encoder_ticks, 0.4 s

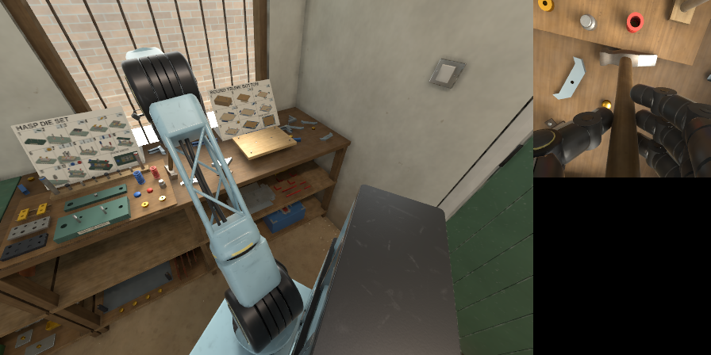R joints 24 37 -6 68 3 75 -8, 757 -366 194, -1 0 -100, 93 -37 0, 22, tips 0 -21 175, 30 17 178, 0 24 179, -30 19 178. Torso joints 313. Base. Head -61 42. Camera -20 130 691, 36 -65 -67, -88 -48 0
2326,2465,1984,2826,2086,2905,1957,22,0,-21,175,30,17,178,0,24,179,-30,19,178,313,0,0,2048,1351,2529

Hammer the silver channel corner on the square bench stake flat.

2326,2464,1984,2818,2086,2915,1958,7,0,-18,174,30,17,178,0,18,177,-30,19,178,313,0,0,2048,1351,2529
